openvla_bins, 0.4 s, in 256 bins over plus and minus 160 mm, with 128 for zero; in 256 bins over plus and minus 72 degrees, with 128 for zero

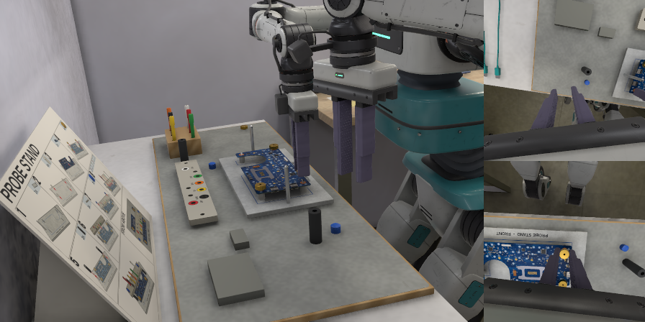R 124 14 1022, 9 93 35, 11 34 -93, 20. L 174 13 764, 10 93 35, -50 -26 83, 32. Base. Camera 461, -9 -93 -35

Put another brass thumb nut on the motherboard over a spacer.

128 130 129 128 128 128 1 128 128 128 128 128 128 63 128 128 128
